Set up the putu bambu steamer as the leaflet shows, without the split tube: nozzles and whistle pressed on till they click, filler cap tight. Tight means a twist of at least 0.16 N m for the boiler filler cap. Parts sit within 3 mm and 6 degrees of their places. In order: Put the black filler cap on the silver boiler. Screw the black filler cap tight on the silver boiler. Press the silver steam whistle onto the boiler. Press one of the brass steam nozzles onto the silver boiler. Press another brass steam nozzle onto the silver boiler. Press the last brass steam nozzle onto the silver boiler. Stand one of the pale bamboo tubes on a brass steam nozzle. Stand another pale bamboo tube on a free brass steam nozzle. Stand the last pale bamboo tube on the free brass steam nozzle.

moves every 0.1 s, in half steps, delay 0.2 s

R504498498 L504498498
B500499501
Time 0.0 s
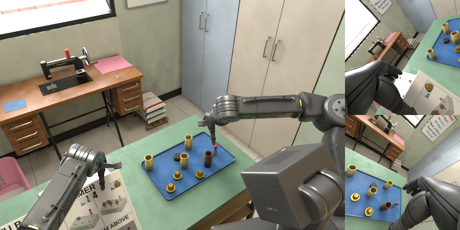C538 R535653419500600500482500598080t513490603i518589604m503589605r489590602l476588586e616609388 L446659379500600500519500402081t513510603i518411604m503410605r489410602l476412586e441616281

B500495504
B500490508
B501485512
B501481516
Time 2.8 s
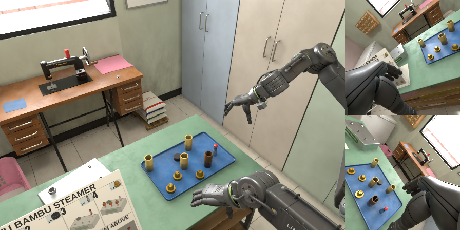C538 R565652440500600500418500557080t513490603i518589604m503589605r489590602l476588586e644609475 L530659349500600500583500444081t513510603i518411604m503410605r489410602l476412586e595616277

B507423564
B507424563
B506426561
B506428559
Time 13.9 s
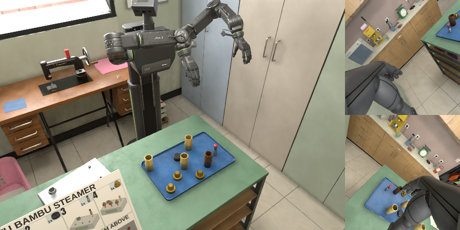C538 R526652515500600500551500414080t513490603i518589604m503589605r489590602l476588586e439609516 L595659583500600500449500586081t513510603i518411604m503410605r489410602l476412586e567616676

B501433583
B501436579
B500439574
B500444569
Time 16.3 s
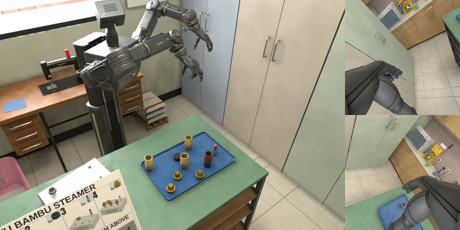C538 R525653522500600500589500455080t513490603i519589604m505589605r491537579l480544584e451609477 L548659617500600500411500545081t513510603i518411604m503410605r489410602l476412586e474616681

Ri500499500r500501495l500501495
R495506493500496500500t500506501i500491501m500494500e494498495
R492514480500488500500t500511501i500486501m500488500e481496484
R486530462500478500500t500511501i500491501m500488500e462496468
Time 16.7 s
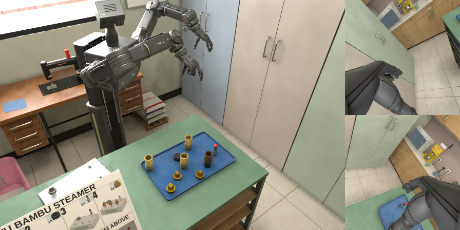C538 R525653522500600500589500455080t513489603i520589604m505589605r492533558l482532552e451609477 L548659617500600500411500545081t513510603i518411604m503410605r489410602l476412586e474616681

R478544445500466500500t500506500i500495500m500494500e449504450
R475554429501458498500t500505500i500498500m500495500e443524431
R472560421501452498500t500506501i500497500m500497500e443552418
R473564420500450500500t501520499i500490500m500490499r500500498l500500498e443572416
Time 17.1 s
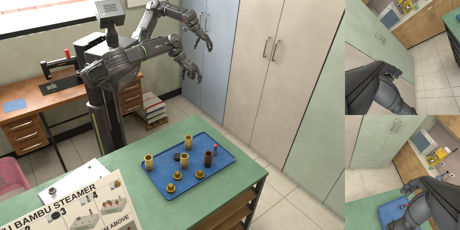C538 R524657518500600500593500464064t513501605i520577606m505578605r492534555l482533550e446608473 L548659617500600500411500545081t513510603i518411604m503410605r489410602l476412586e474616681

R473566420500450500500t500505500i500498500m500498500r501500500l501500500e443578422
R473566420500450500500t500513498i500493499m500493499r500500499l501500499e440576432
R473566420500450500500t499490500i500505500m500504501r500500501l500500501e438570440
R472566417500450500500e441570448
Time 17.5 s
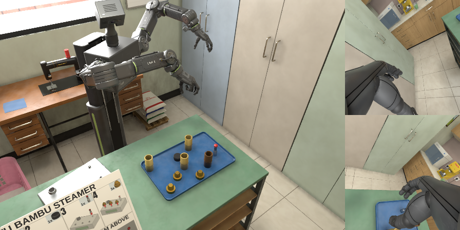C538 R521665507500600500599500487046t513512605i520570606m505571605r492534554l482533549e437618460 L548659617500600500411500545081t513510603i518411604m503410605r489410602l476412586e474616681

R474566418501448498500e445568457
R474566418501448498500m500502500e450562466
R473566420500448500500e458564472
R474566418500450500500e466560479
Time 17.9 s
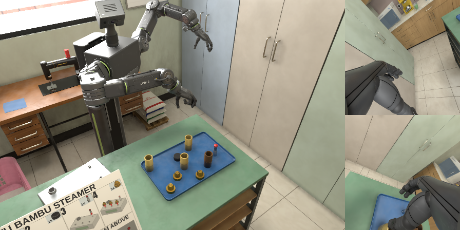C538 R516678492500600500598500519055t512506605i520574606m505574606r492534555l482533550e427629451 L548659617500600500411500545081t513510603i518411604m503410605r489410602l476412586e473616681

R473566420500450500500
R474568418498450499500
R473566420499450497500
R475566420499450497500
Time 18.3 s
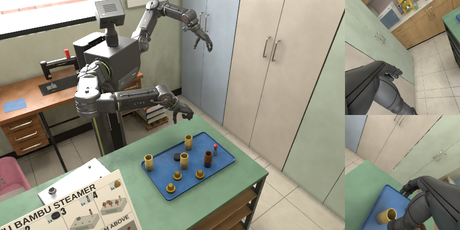C538 R512689479500600501589500546057t512504605i520574606m505575606r492534555l482533550e421639447 L548659617500600500411500545081t513510603i518411604m503410605r489410602l476412586e474616681

R474564422500450500500
R478560433498456499500
R482552446498464499500
R488536465498476499500
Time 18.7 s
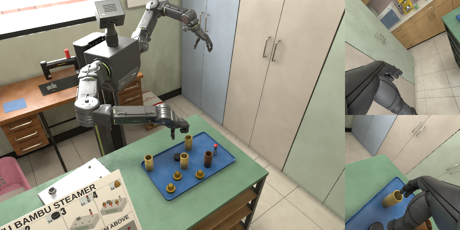C538 R508700466500600501573499569057t512504605i520574606m505575606r492534555l482533550e419648446 L548659617500600500411500545081t513510603i518411604m503410605r489410602l476412586e474616681

R493520483
hold
hold
hold
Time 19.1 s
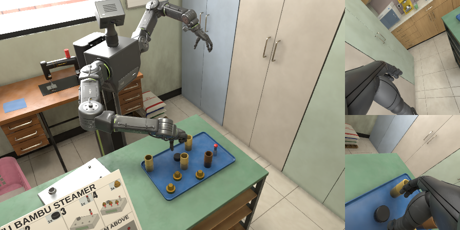C538 R506707459500600501560499580057t512504605i520574606m505575606r492534555l482533550e421652447 L548659617500600500411500545081t513510603i518411604m503410605r489410602l476412586e473616681

hold
hold
R497498501
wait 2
R497512501
R499530502e508506502
R500556504e512516504
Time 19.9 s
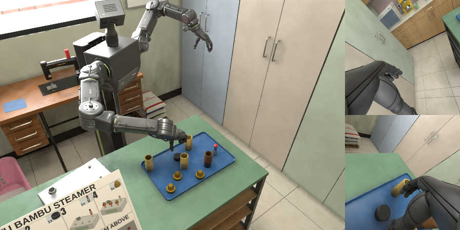C538 R505707459500600500560500580057t512504605i520574606m505575606r492534555l482533550e421652447 L548659617500600500411500545081t513510603i518411604m503410605r489410602l476412586e473616681

R502574505
R500580504
R501576503
R499562502
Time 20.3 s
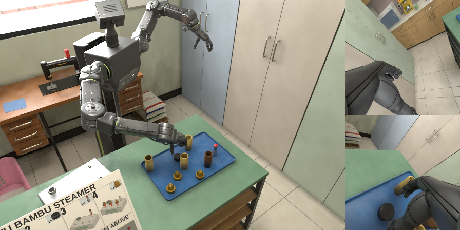C538 R506714459500600500560500580057t512504605i520574606m505575606r492534555l482533550e422654447 L548659617500600500411500545081t513510603i518411604m503410605r489410602l476412586e473617681

R499546502
R497526501
hold
hold
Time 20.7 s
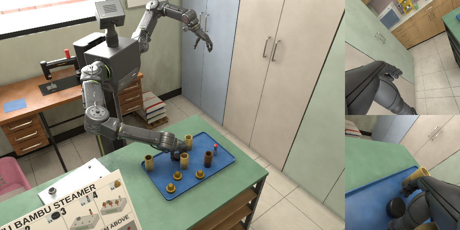C538 R506725460500600500560500580057t512504605i520574606m505575606r492534555l482533550e424660448 L548659617500600500411500545081t513510603i518411604m503410605r489410602l476412586e473617681

R497500501
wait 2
Rt500504500i500497500m500495500
hold
Rt500504500i500496500m500495500
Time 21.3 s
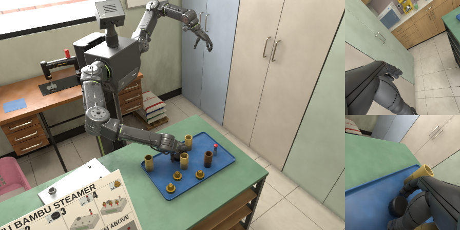C538 R506727460500600500560500580057t512504605i520574606m505575606r492534555l482533550e424661448 L548659617500600500411500545081t513510603i518411604m503410605r489410602l476412586e473617681

Rt500504500i500496500m500495500
Rt500504500i500496500m500494500
Rt500504500i500496500m500494500
Rt500504500i500495500m500494500
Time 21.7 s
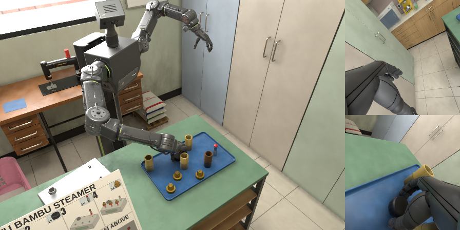C538 R506727460500600500560500580049t512508605i520571606m505570606r492534555l482533550e424661448 L548659617500600500411500545081t513510603i518411604m503410605r489410602l476412586e473617681

Rt500504500i500495500m500494500
Rt500504500i500495500m500494500
Rt500499500i500494500m500499500
R499488502i500494500m500500499
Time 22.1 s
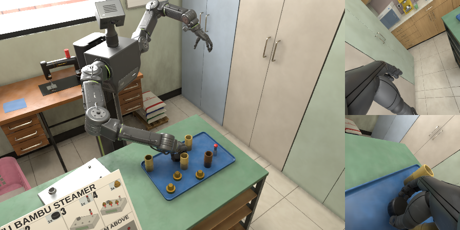C538 R506727460500600500560500580038t513512605i520565606m505562606r492534555l482533550e424661448 L548659617500600500411500545081t513510603i518411604m503410605r489410602l476412586e473617681

R499470502i500494500
R496440498t500503499i500498499m500497499e494468495
R493408496500502500500t501517497i499494498m500492498r500500499l501500499
R477390488500506500500t503531492i499488496m500486495r500500497l501500498
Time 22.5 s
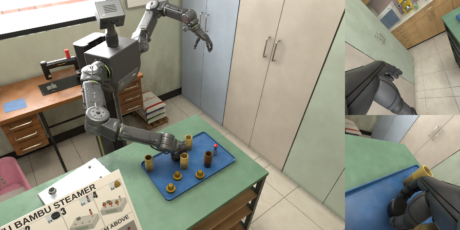C538 R506726460500600500560500580037t512510605i520559606m505561605r492534555l482533550e424660448 L548659617500600500411500545081t513510603i518411604m503410605r489410602l476412586e473617681

R454388475500514500500t504537488i498483494m499483493
R427408459500522500500i498482494m499483493l500500498
R402436445502530501500i497481494m499481493r500500498l500500498
R386462437502536501500m500482493r500500498
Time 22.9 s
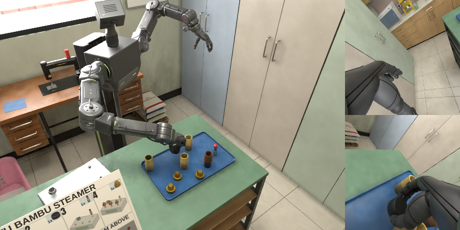C538 R503710458500600500562500578032t513514604i520559605m505559605r492534553l482533548e419653446 L548659617500600500411500545081t513510603i518411604m503410605r489410602l476412586e473616681

R378476430502538501500t503535488r500500498l500500498
R376484430502538501500
R376484430502538501500r500500498l500501498
R376486431500538500500
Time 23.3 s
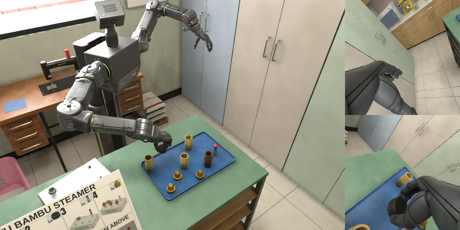C538 R490702450500600500574500568031t513514604i519558605m504559605r492534551l482533546e399650445 L548659617500600500411500545081t513510603i518411604m503410605r489410602l476412586e474616681

R373488432499538502500
R371490436499536502500r500501498l500501499
R372490439501532503500
R370492442502530501500e407510548 Le502500501
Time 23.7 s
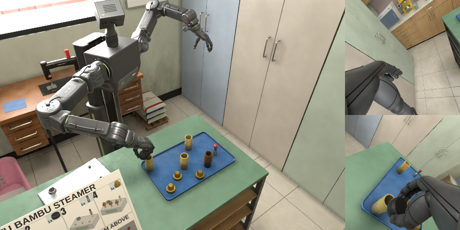C538 R467699437501600500588499548031t513514604i519558605m504559605r492533549l482534544e378651449 L548659617500600500411500545081t513510603i518411604m503410605r489410602l476412586e474616681

R371494445502528501500
R370496447500526500500r499501499l500500499
R369498448499526502500
R367496449499526502500
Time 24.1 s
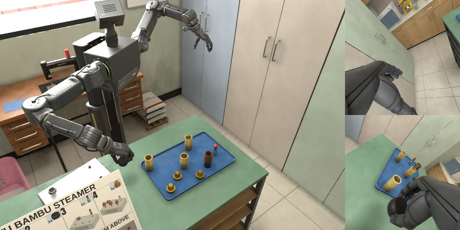C538 R446698428501600500595499532031t513514604i519558605m504559605r492534548l482535543e362652456 L548659617500600500411500545081t513510603i518411604m503410605r489410602l476412586e474616681

R367496449499526502500
R367496449500526500500
R368496448500524500500
R369498448502524501500e464482536
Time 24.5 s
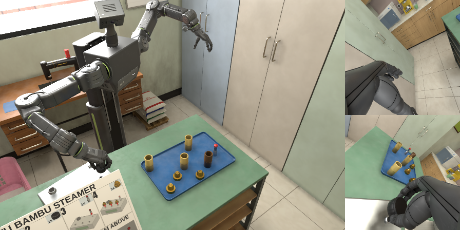C538 R425698419500600500599499517031t513514604i519558605m504559605r491535547l481535542e351653465 L548659617500600500411500545081t513510603i518411604m503410605r489410602l476412586e474616681

R369498448501526503500e472472529
R371496449499526502500t502536488r500501500e480466526
R373496450499526502500e486472515
R386500455499522502500e494484508
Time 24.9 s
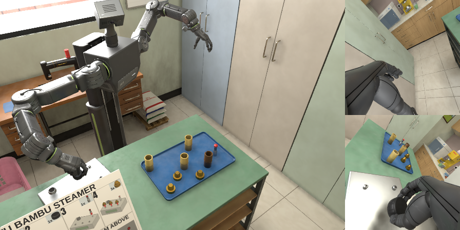C538 R406698412501600501600499505031t513514604i519558605m504559605r491535547l481535542e345652471 L548659617500600500411500545081t513510603i518411604m503410605r489410602l476412586e474617681

R409504464499518502500e497490505
R440506477
R468504488
R488502496499502502500t502532489i499484495m500484493
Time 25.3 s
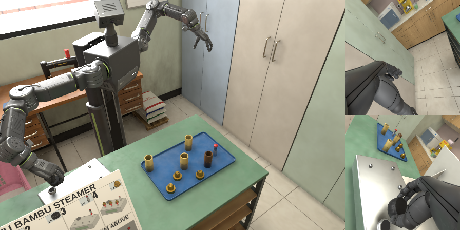C538 R385697403501600501600499490031t512514604i519558605m504559605r491536547l481535542e343649474 L547659617500600500411500545081t513510603i518411604m503410605r489410602l476412586e474616681

Rt501526493i499487496m500487495
hold
hold
Rt503526493
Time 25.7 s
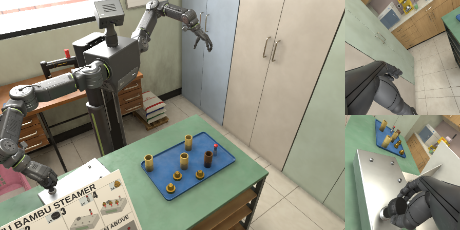C538 R381698402500600500599500488032t511514604i520558605m505559605r491536547l481535542e343649473 L547659617500600500411500545081t513510603i518411604m503410605r489410602l476412586e474616681

hold
R502498501
hold
hold
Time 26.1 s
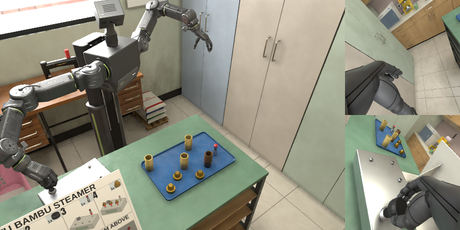C538 R381698402500600500599500488032t511514604i520558605m504559605r491536547l481535542e343649473 L547659617500600500411500545081t513510603i518411604m503410605r489410602l476412586e474616681

R500512504491500496500
R496526507484500492500
R496538509479500489500
R496542509477500488500
R499536506482500491500
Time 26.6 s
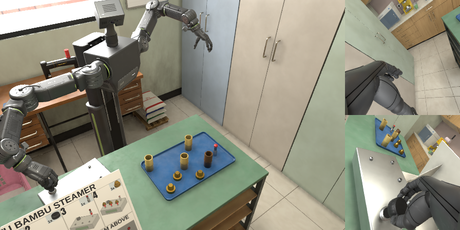C538 R381700402502600497599498488032t511514604i520558605m504559605r491536547l481535542e342649475 L548659617500600500411500545081t513510603i518411604m503410605r489410602l476412586e474616681

R500528504t503528492i498486496m500486494
R499520502t503526494i499487497m500486495
R499514502
R499510502t503526493
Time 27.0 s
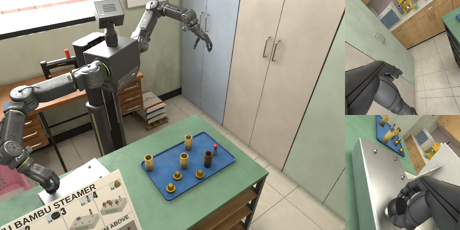C538 R381706402507599486599492488032t511514604i520558605m504559605r491536547l481535542e339654479 L547659617500600500411500545081t513510603i518411604m503410605r489410602l476412586e474616681

hold
Rt504529493i498487496
Rt505532491i497485495m500484494
Rt505535488i497483494m500483492
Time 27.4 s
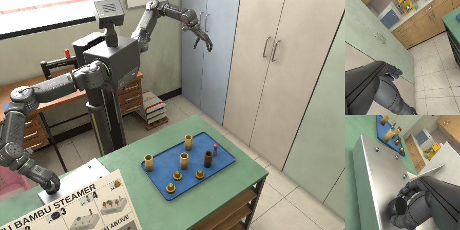C538 R381708403507599486599491488032t511513604i521557606m504558605r491536547l481535542e339654479 L547659617500600500411500545081t513510603i518411604m503410605r489410602l476412586e474616681

Rt506536487i497482494m500482492
R500500500
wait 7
Rt503526493i498487496m500487495
Rt501508499i500496499m500496499
Rt500499500i500501500m500501500
Rt500499500i500502500
Rt500499500i500502500m500502500
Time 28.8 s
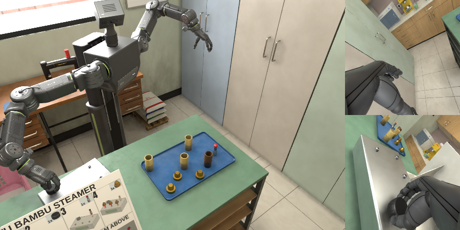C538 R381708402507599486599492488033t512513604i520558605m504559605r491536547l481535542e339654479 L547659617500600500411500545081t513510603i518411604m503410605r489410602l476412586e474616681

Rt500499500i500502500m500502500
Rt501496500i500507500m500507500r500500501l500500501
Rt501491500i500512500m500512500r500499504l500499503
Rt501491500i500514500m501513500r500499503l501498505
Rt500495500r500498505l500499503
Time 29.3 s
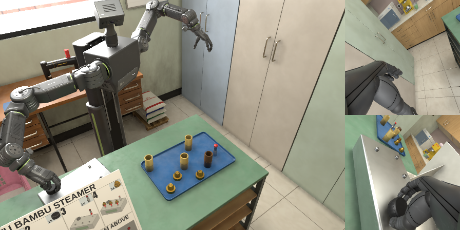C538 R381708402507599486599492488042t512509604i520564606m504564605r491536547l481535543e339654479 L547659617500600500411500545081t513510603i518411604m503410605r489410602l476412586e474616681

Rt500499500r500500503l501498503
Rr500500503l501499502
Rr500500502l501499502
hold
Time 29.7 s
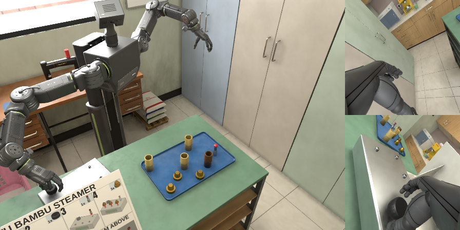C538 R381708402507599486599491488060t512503604i520575606m505575605r491535553l482532548e339655479 L547659617500600500411500545081t513510603i518411604m503410605r489410602l476412586e474616681

Rr500500502l500500501
hold
Rr500500501
Rl500501501
hold
R499498502502500501500
R500500500507500499500
R500500500512498499500
R499500497516498499500
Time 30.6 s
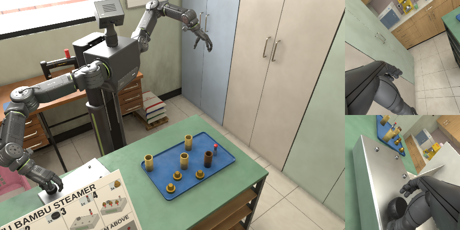C538 R381708402507599486599492488060t512503604i520576606m505575605r491534555l482533550e339654479 L547659617500600500411500545081t513510603i518411604m503410605r489410602l476412586e474616681

R499500497516498499500
R499498497516498499500
R498498499512500499500
R497498501507500499500
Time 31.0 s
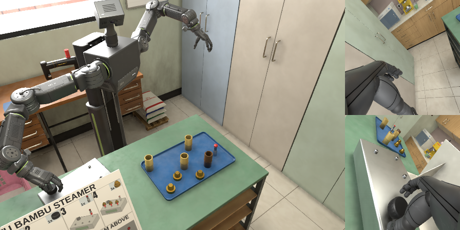C538 R380708402508600494599492488060t512503604i520576606m505575605r491534555l482533550e341654476 L547659617500600500411500545081t513510603i518411604m503410605r489410602l476412586e474616681

R499498502
hold
hold
R502500501499500502500
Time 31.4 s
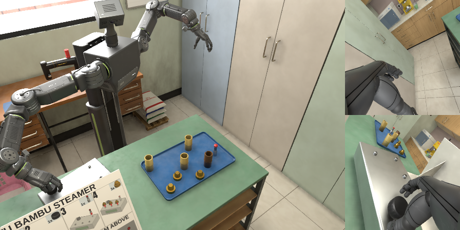C538 R380708402508600499599492488060t512503604i520576606m505575605r491534555l482533550e343654474 L547659617500600500411500545081t513510603i518411604m503410605r489410602l476412586e474616681

R502500501500500509500
R502500501503500517500
R502498501503500517500
hold
hold
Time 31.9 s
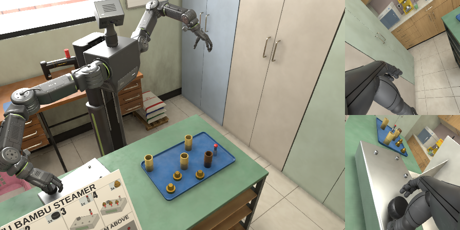C538 R380708402503600500599497488060t512503604i520576606m505575605r491534555l482533550e343653474 L547659617500600500411500545081t513510603i518411604m503410605r489410602l476412586e474616681

hold
hold
R499500502500498500500t500505500i500496500m500496500
R499500502500494500500
R499500502500490500500m500496500
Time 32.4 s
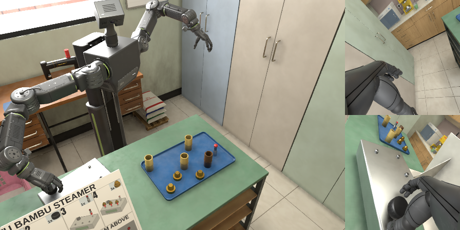C538 R380708402500600500599500488060t512503604i520576606m505575605r491534555l482533550e344652473 L547659617500600500411500545081t513510603i518411604m503410605r489410602l476412586e474616681

R501500503500484500500t500504500i500499500
R501500503500468500500t501512499i500495499m500494499r500500499l500500498
R502498501500454500500t500503500i500499500m500498500r500499500l501500500e532496467
R500498500500446500500t500498500m500501500e539482457
